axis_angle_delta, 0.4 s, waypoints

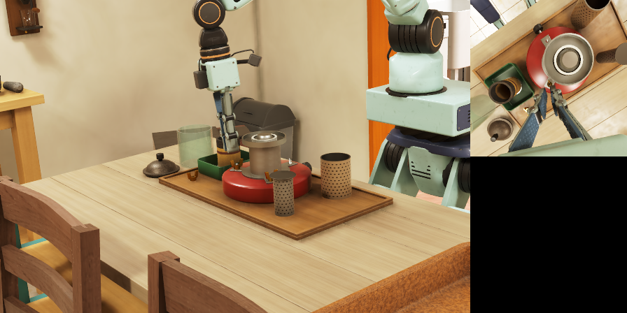R 565 -68 111, -5 9 -99, 33 94 7, 11. Base. Camera 1494 1187 547, -57 -77 -29, -79 61 -7

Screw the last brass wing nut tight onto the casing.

position: 0.5 -1.3 3.0; rotation: 0.02 -0.10 0.99 43.9; gripper: 1.8
base: 0.0 0.0 0.0
